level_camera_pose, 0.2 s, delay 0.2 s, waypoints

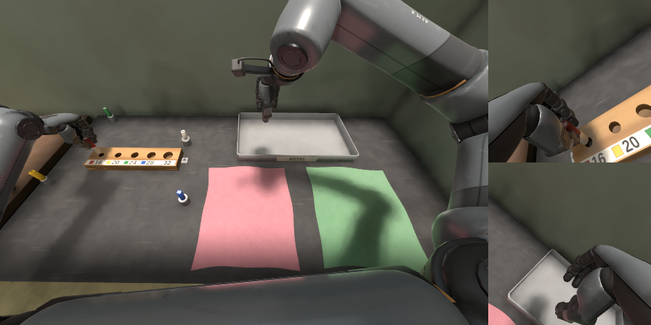R 54 271 378, 0 100 0, -8 0 100, 34, tips 17 21 124, 26 72 125, 6 72 125, -15 73 121. L -494 389 378, 0 100 8, 7 8 -99, 6, tips 16 -34 124, 24 -57 125, 6 -56 124, -13 -50 121. Base. Camera 1283, 0 80 61, 100 0 0
R513568345500600500492500600034t500500500i500500500m500500500r500500500 L376597345500600508507508401006t500500500i500500500m500500500r500500500 B500500500

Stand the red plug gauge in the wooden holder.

R514568344500600500492500600034t500499500r500501500 L377598344500600507507507400000t503484495i499512496m500503498
